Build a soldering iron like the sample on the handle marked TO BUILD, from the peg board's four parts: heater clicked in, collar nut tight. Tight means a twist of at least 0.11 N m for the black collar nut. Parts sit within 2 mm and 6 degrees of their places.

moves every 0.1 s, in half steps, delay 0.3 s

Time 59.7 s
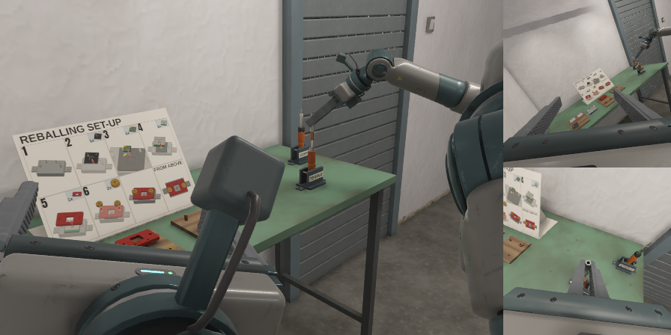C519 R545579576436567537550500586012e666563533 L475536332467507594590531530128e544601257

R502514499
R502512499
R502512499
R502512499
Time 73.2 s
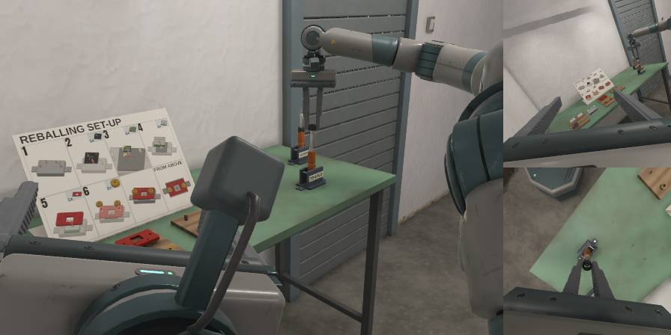C519 R547583574500600500403500526023e626532547 L475536332467507594590531530128e544601257

R503506500522500495500
R503506503519500495500
R504508502
R503510500
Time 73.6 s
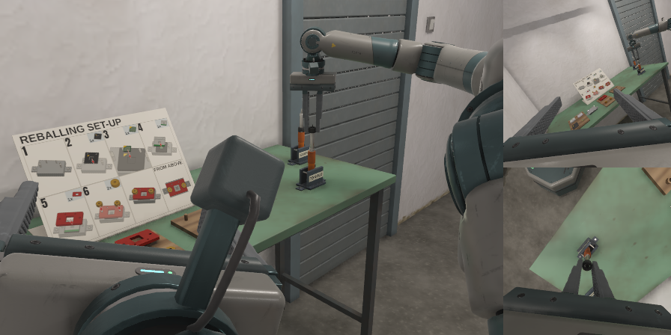C519 R547585574502600508403500526023e626532547 L475536332467507594590531530128e544601257

R502512499
R502514499
R502514499
R502514499498500501500
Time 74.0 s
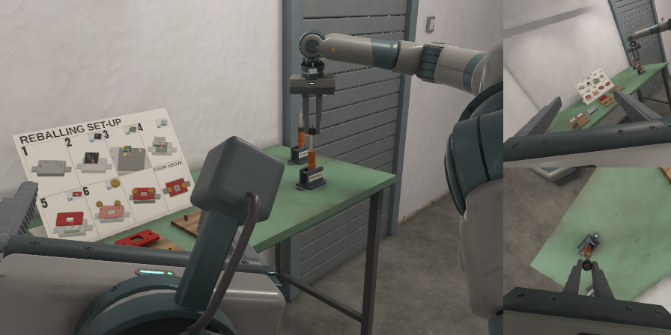C519 R547587575504599513403500526023e627533547 L475536332467507594590531530128e544601257

R500514497491500502500
R500514497484500505500
R499514496479500506500
R500512497479500506500
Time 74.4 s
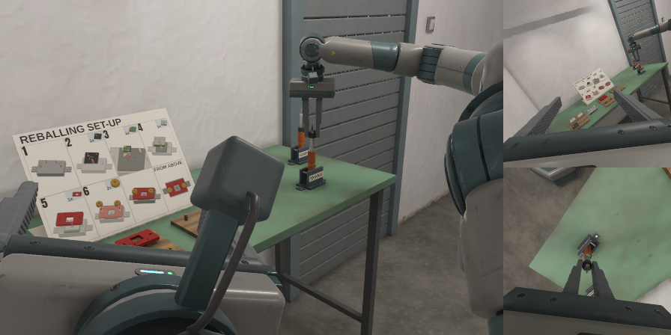C519 R547589575504599512403500526023e627534547 L475536332467507594590531530128e544601257

R502512496485500504500
R500512497
R502514499
R502514499
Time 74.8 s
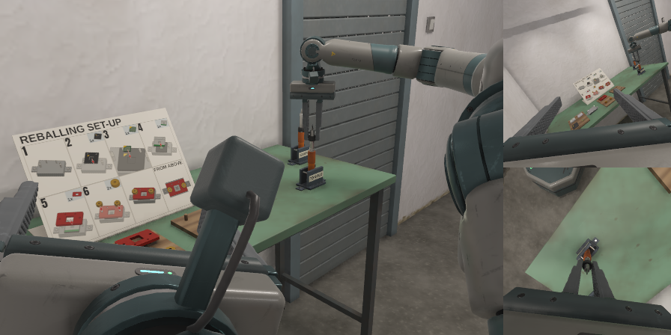C519 R547592574501600501403500526023e627535546 L475536332467507594590531530128e544601257

R502514499
R502514499
R502514499
R502514499500494500500
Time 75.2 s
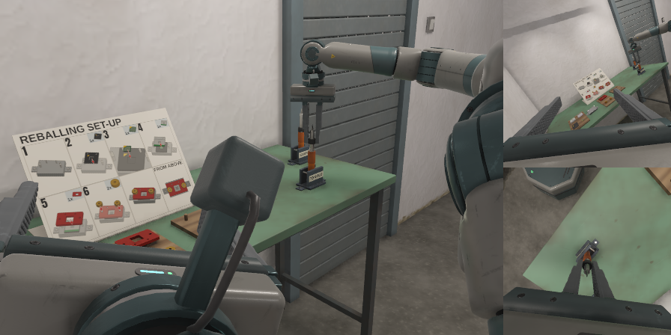C519 R547594574500600500403500526023e627536546 L475536332467507594590531530128e544601257

R502510499498470501500
R502506499498442501500
R502504499500422500500e500494500
R502504499500414500500
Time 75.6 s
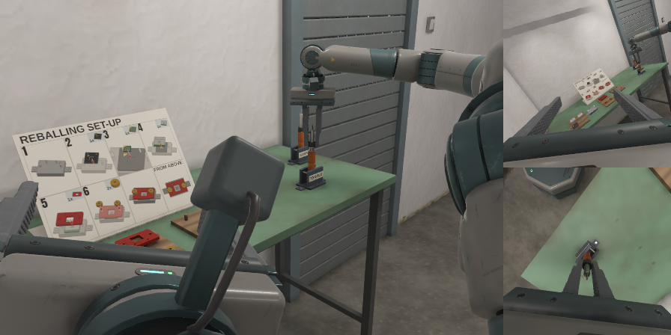C519 R547597574500600500402500522023e627537546 L475536332467507594590531530128e544601257

R502504499500412500500
R502506499500410500500
R500508500500410500500
R500510500500416500500
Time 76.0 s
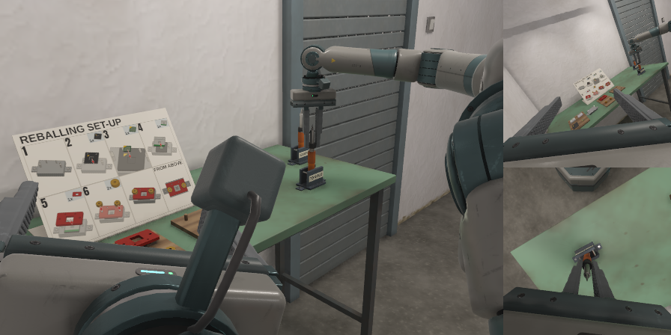C519 R547597574500600500402500478023e627536546 L475536332467507594590531530128e544601257

R500510500500440500500
R502500499500516500500
hold
hold
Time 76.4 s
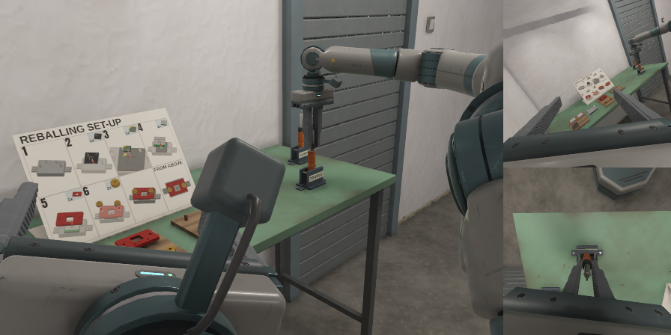C519 R547597574500600500422500437023e627536546 L475536332467507594590531530128e544601257

hold
hold
hold
R502498499
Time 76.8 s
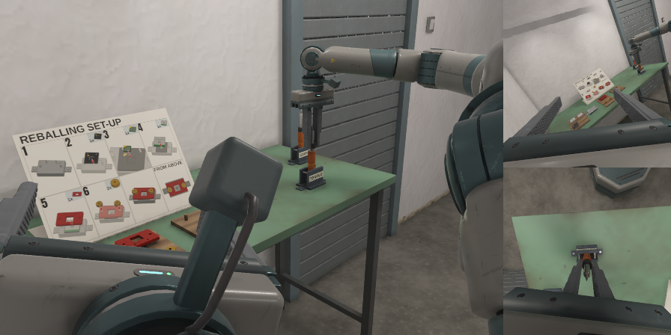C519 R547597574500600500414500449023e627536546 L475536332467507594590531530128e544601257

R502496499
R502494499500514500500
R502494499500554500500
R502494499500596500500
R502496499500626500500
R502498499500624500500
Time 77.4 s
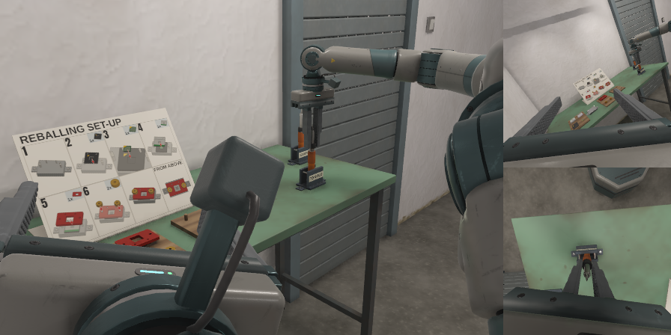C519 R547597574500600500412500453023e627536546 L475536332467507594590531530128e544601257

R502500499500588500500
R502502499500540500500
R502502499501484502500
R502502499501446502500e503496500
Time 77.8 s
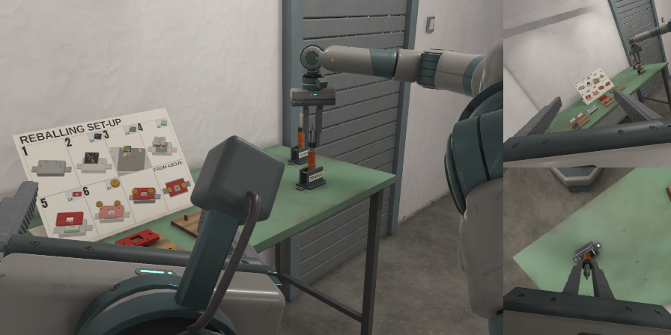C519 R547597574500600500401500514023e627537546 L475536332467507594590531530128e544601257

R502502499500422500500
R502504499500414500500
R502504499500412500500
R502506499500410500500
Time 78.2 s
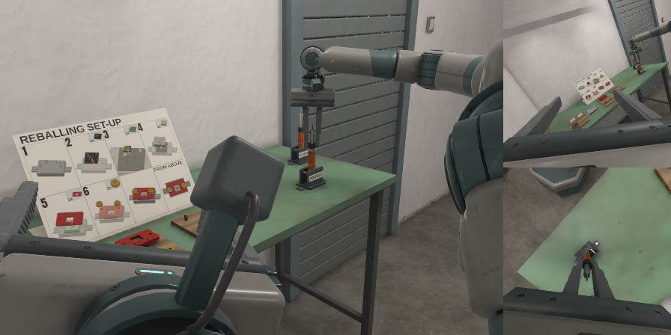C519 R547597574500600500400500508023e627537546 L475536332467507594590531530128e544601257

R502508499500410500500
R500510500499418498500
R500510500499442498500
hold
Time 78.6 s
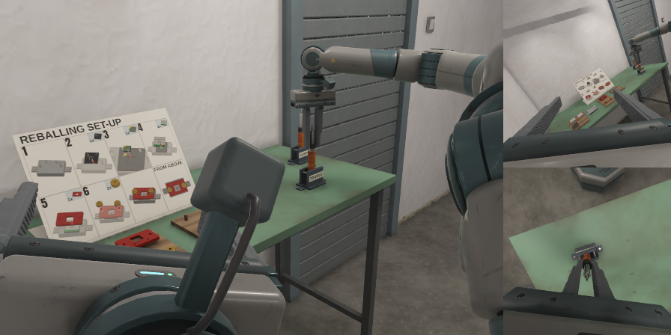C519 R547597574500600500408500460023e627537546 L475536332467507594590531530128e544601257

R501500502500506500500
hold
hold
hold
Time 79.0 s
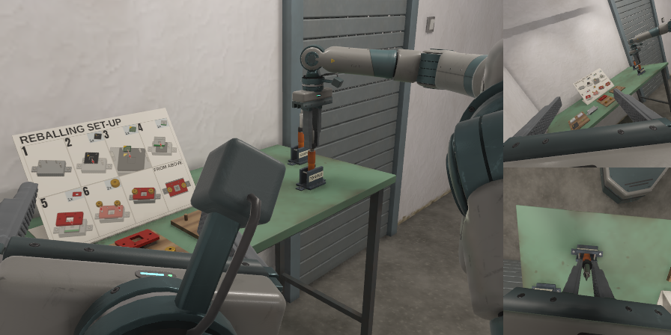C519 R547597574500600500425500434023e626537546 L475536332467507594590531530128e544601257

hold
hold
hold
R500498497
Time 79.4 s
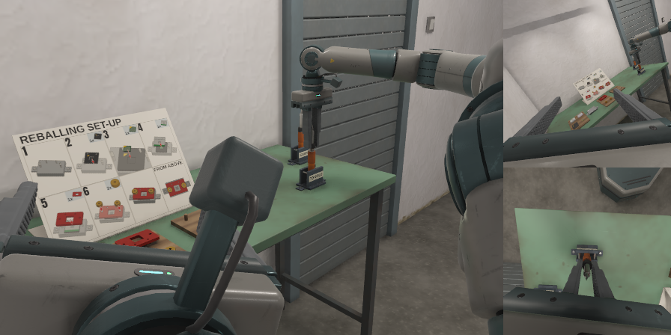C519 R547597575500600500420500440023e627537546 L475536332467507594590531530128e544601257

R500496497500506500500
R500496497500534500500
R500496497500568500500
R502496499500594500500
R502496499501604502500
R503498500501608502500
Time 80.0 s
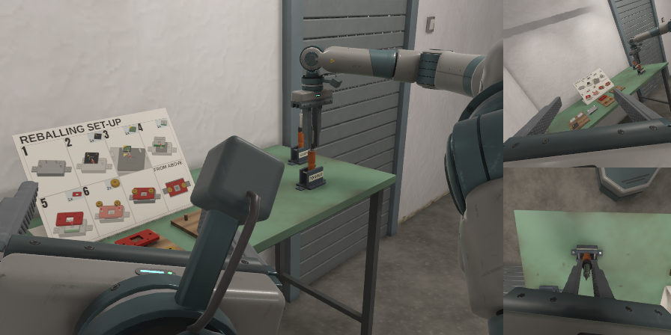C519 R547597574500600500415500447023e626537546 L475536332467507594590531530128e544601257

R503498500501604502500
R503498500498576501500
R502500499498538501500
R502502499500488500500
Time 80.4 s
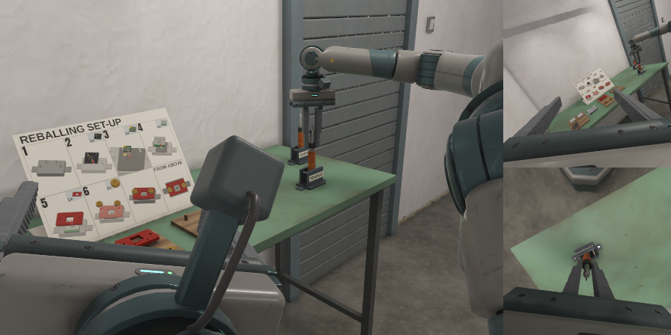C519 R547597574500600500400500501023e627537546 L475536332467507594590531530128e544601257

R502502499500450500500
R502502499500426500500
R502504499500414500500e500494500
R502506499500410500500
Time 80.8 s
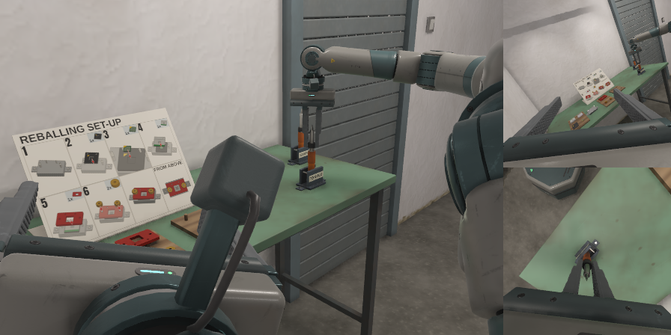C519 R547597574500600500402500520023e627538546 L475536332467507594590531530128e544601257

R502508499500410500500
R500508500500410500500
R500510500500414500500
R500510500500436500500
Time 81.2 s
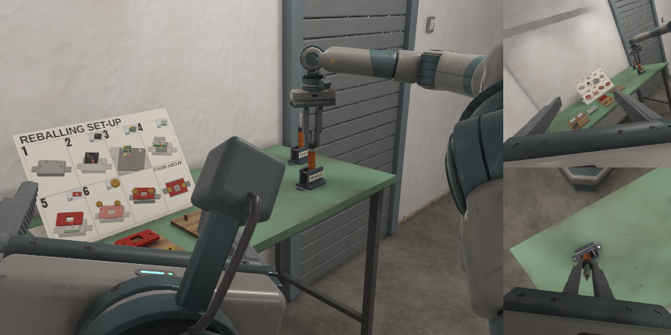C519 R547597574500600500403500474023e627537546 L475536332467507594590531530128e544601257

R503500500500520500500
hold
hold
hold
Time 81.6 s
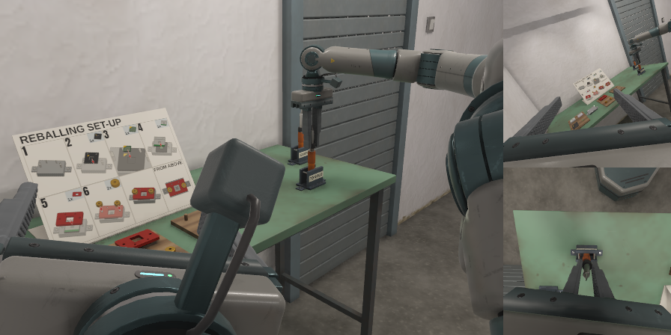C519 R547597574500600500423500437023e626537546 L475536332467507594590531530128e544601257

hold
hold
R502498499500502500500
R500496497
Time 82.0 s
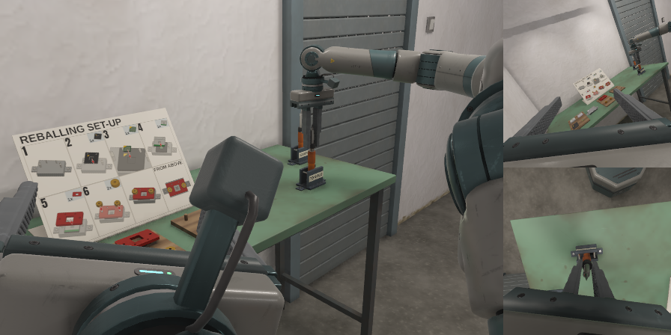C519 R547597575500600500412500453023e627537546 L475536332467507594590531530128e544601257

R500496497500516500500
R500494497500554500500
R502496499500594500500
R503496500500622500500
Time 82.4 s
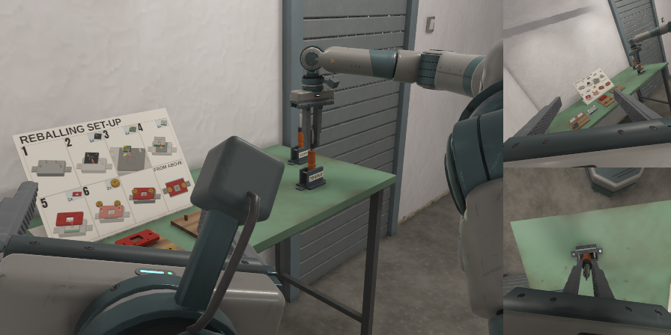C519 R547597574500600500411500455023e627537546 L475536332467507594590531530128e544601257

R503498500500616500500
R503498500500580500500
R503500500501532502500
R502502499501480502500
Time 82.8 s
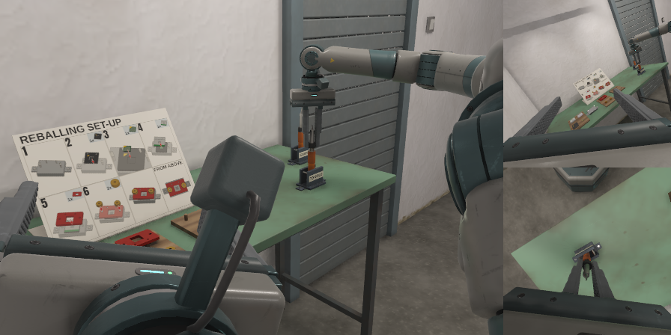C519 R547597574500600500400500509023e626538546 L475536332467507594590531530128e544601257

R502504499500442500500
R502504499500420500500e500494500
R502504499500412500500
R502506499500412500500
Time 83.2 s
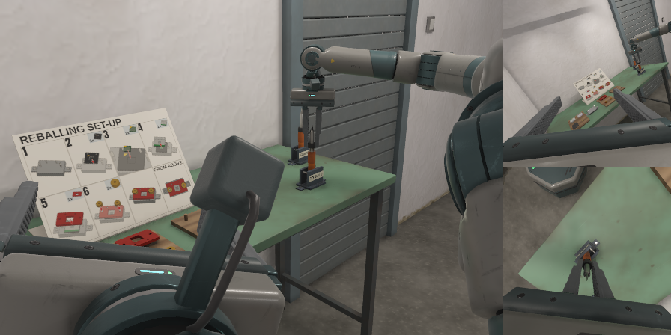C519 R547597575500600500401500513023e627538546 L475536332467507594590531530128e544601257

R502508499500410500500
R502510499500410500500
R502510499500420500500
R503510500500446500500
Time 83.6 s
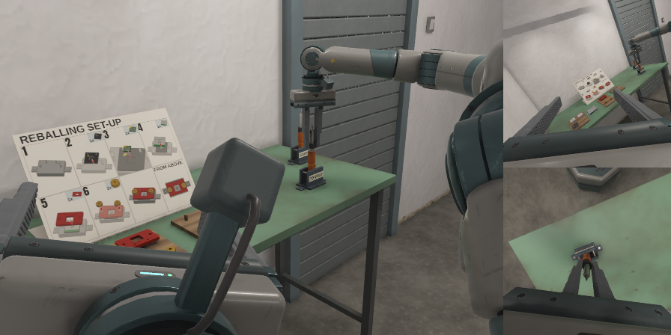C519 R547597574500600500406500465023e627537546 L475536332467507594590531530128e545601257

hold
hold
R501500502500500500500
hold
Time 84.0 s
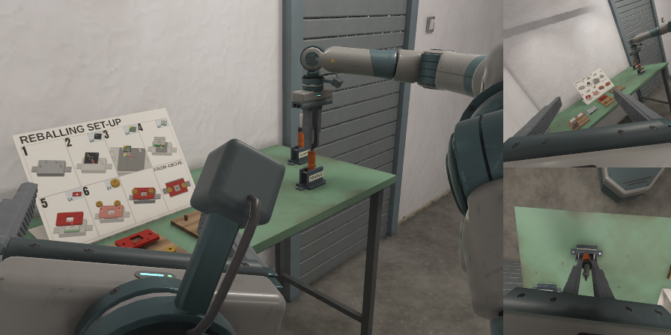C519 R547597574500600500424500435023e627537546 L475536332467507594590531530128e545601257

hold
hold
hold
hold
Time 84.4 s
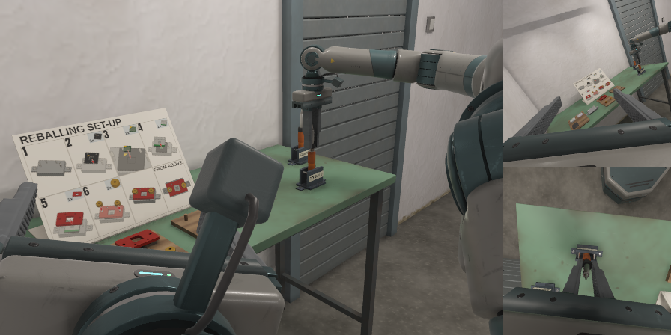C519 R547597574500600500424500435023e627537546 L475536332467507594590531530128e544601257

hold
R500498497
R499496496500504500500
R499496496500530500500
R500496497500564500500
R502496499500594500500
R502496499500610500500
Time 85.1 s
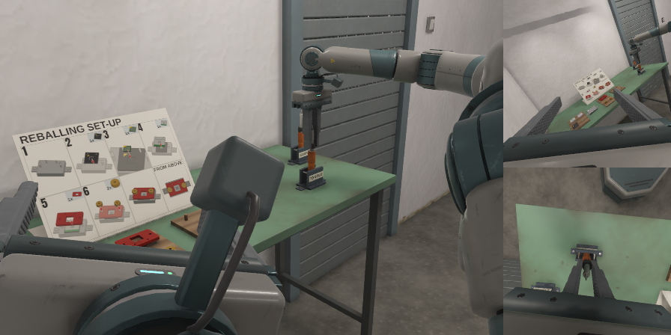C519 R546597574500600500423500436023e627537546 L475536332467507594590531530128e545601257

R502496499500616500500
R503496500501614502500
R503498500501588502500
R503500497
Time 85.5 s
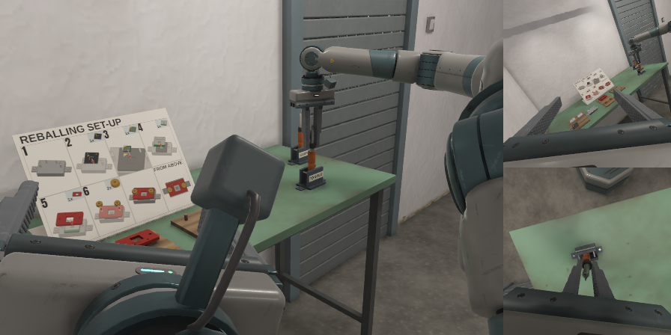C519 R547597574500600500402500480023e626537546 L475536332467507594590531530128e545601257

R503502497498500501500
R502502499498456501500
R502504499500428500500
R500504500500416500500
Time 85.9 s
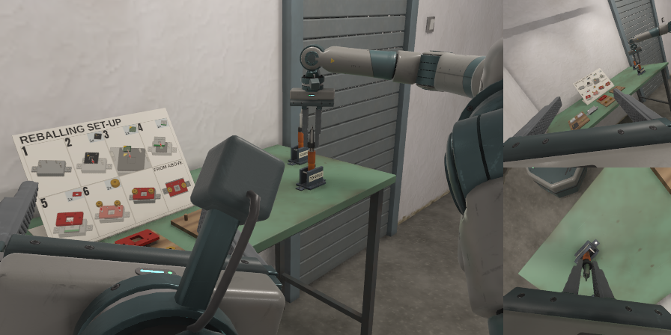C519 R547597574500600501403500525023e627538546 L475536332467507594590531530128e545601257

R502506499500412500500e496496501
R500508500500410500500
R500508500500408500500
R500510500500410500500
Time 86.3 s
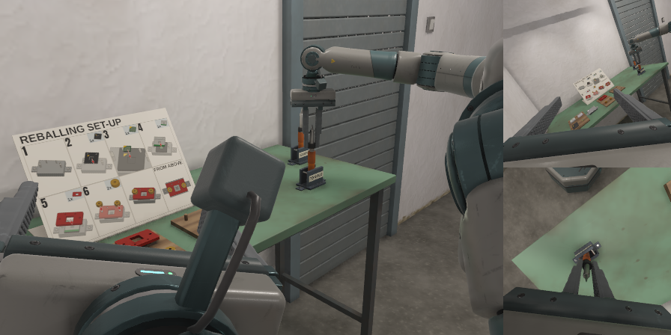C519 R547597574500600500401500489023e627538546 L475536332467507594590531530128e545601257

R500510500500432500500
R500510500500458500500
R501500502500520500500
hold
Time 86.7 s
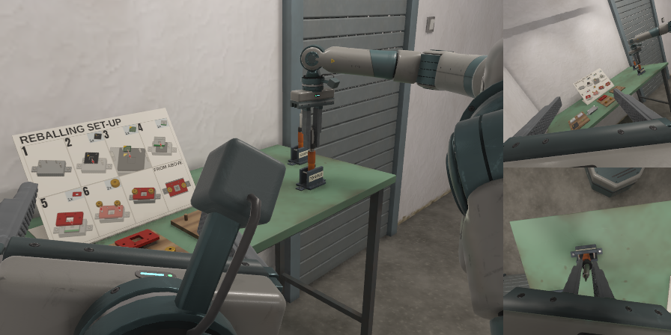C519 R547597574500600500418500443023e626537546 L475536332467507594590531530128e544601257

hold
hold
hold
hold
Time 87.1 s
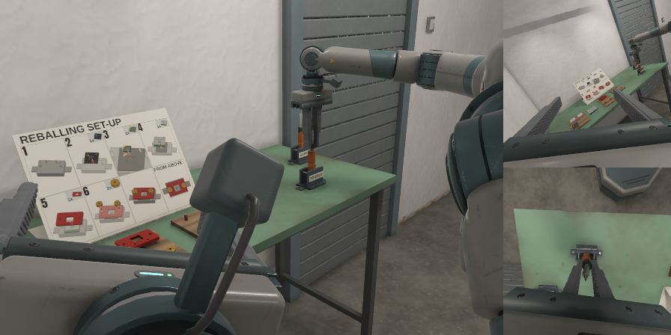C519 R546597574500600500417500445023e626537546 L475536332467507594591531530128e544601257

R502498499500516500500
R504496499500532500500
R504496499500544500500
R506496501500550500500
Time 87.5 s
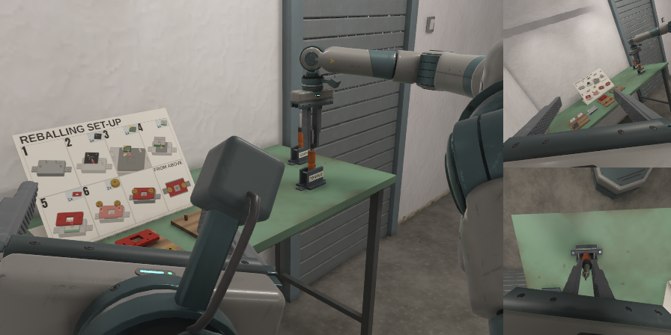C519 R546597574500600500415500447023e626537546 L475536332467507594590531530128e545601257

R506496501500550500500
R504498499500548500500
R503498500500534500500
R502498499
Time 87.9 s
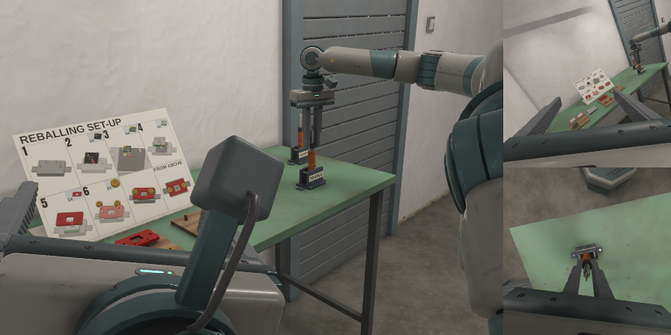C519 R547597575500600500405500468023e627538546 L475536332467507594590531530128e545601257

hold
hold
hold
hold
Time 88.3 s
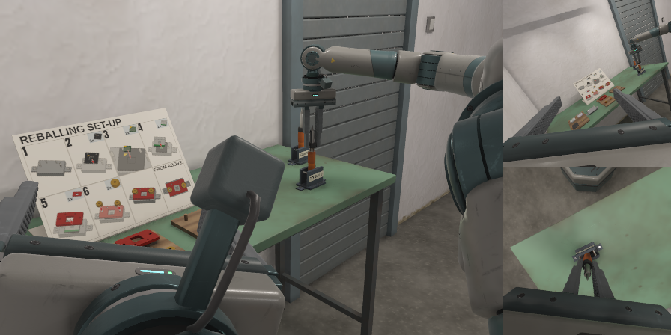C519 R547597575500600500401500485023e627538546 L475536332467507594590531530128e545601257

R502500499500488500500
R502500499500474500500
R502502499500456500500
R502502499501446502500
R502504499501438502500
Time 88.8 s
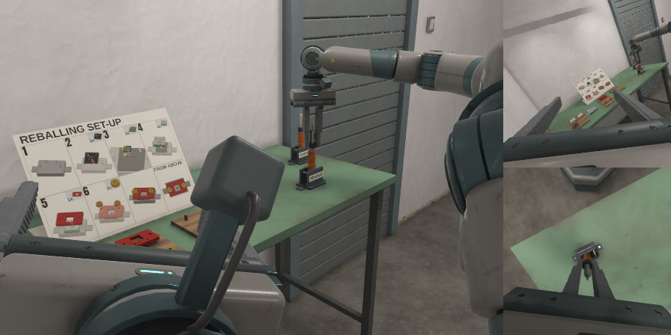C519 R547597575500600500402500481023e627538546 L475536332467507594590531530128e545601257

R502504499500438500500
R500504497500440500500
R500504497500446500500
R502504499500454500500
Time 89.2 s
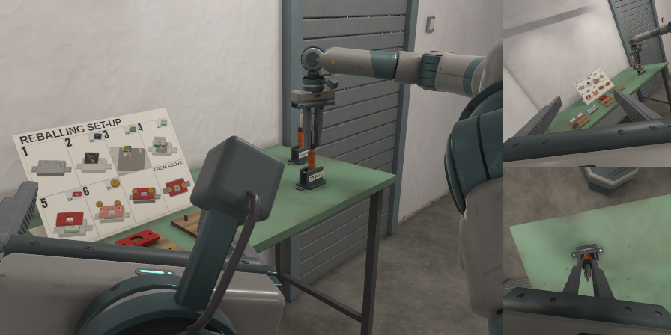C519 R547598575500600500413500451023e627538546 L475536332467507594590531530128e545601257

R502504499500464500500
R502504499500476500500
R502504499500486500500
hold
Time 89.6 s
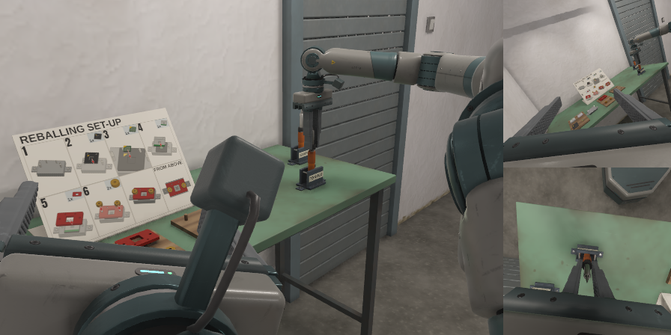C519 R547598575500600500429500430023e627538546 L475536332467507594590531530128e545601257

hold
hold
R502502499500544500500
R502502499500588500500e500496500
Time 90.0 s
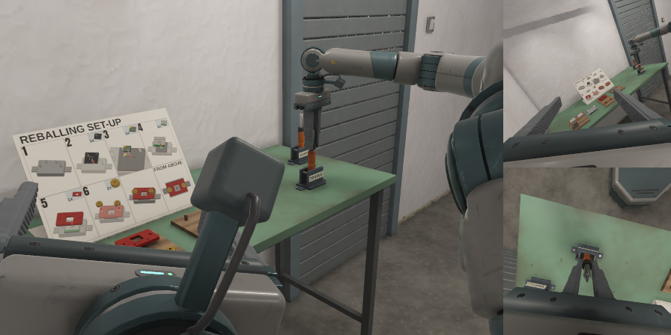C519 R547598575500600500433500426022e627538546 L475536332467507594590531530128e545601257

R502502499500624500500
R502502499500638500500
R502502499500642500500
R503502500500644500500
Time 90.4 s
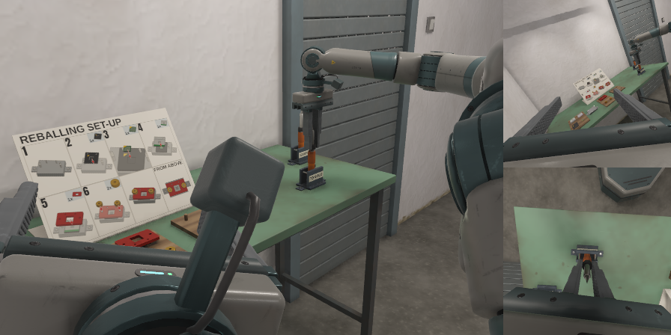C519 R547598575500600500412500453022e627538546 L475536332467507594590531530128e544601257

R504502499500644500500
R504502499500644500500
R504502499500644500500
R503502497500644500500e500498500
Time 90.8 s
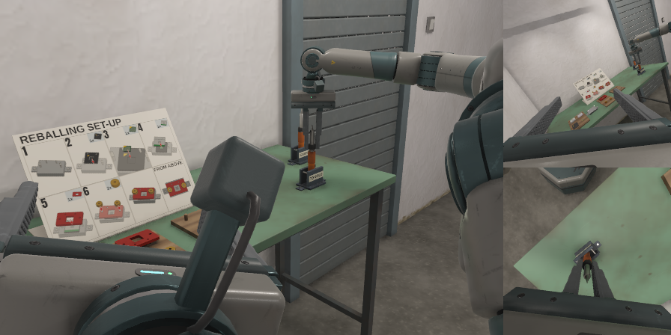C519 R547598575500600500404500528022e627538546 L475536332467507594590531530128e545601257

R503502497500644500500
R503502497500644500500
R503502497500644500500
R503502497500644500500
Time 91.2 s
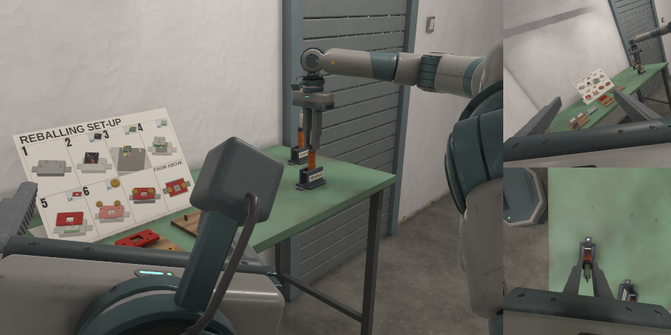C519 R547598575500600500452500588022e627539546 L475536332467507594590531530128e545601257

R503502497500644500500
R503502497500644500500
R503502497500644500500
R503502497500644500500
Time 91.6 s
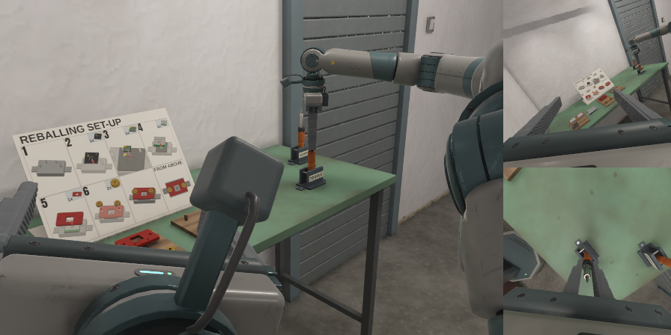C519 R547598574500600500528500596022e627539546 L475536332467507594590531530128e544601257

R502502496500644500500
R502502496500644500500e502502499
R502502496500644500500
R502502496500644500500
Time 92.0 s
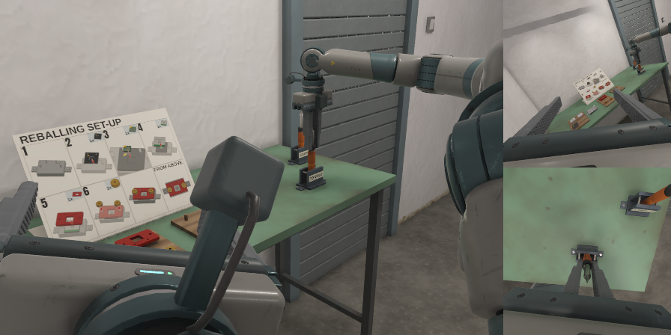C519 R547598574500600500588500548022e627540546 L475536332467507594590531530128e544601257

R502502496500644500500
R502502496500644500500
R502502496500644500500
R502502496500638500500e496500501
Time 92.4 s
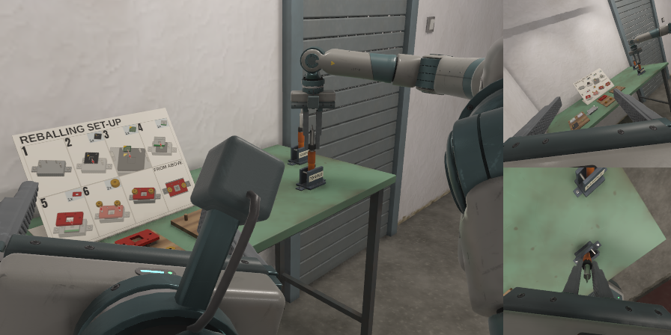C519 R547599574500600500596500472022e627540546 L475536332467507594590531530128e545601257

R502502496500602500500
hold
hold
hold
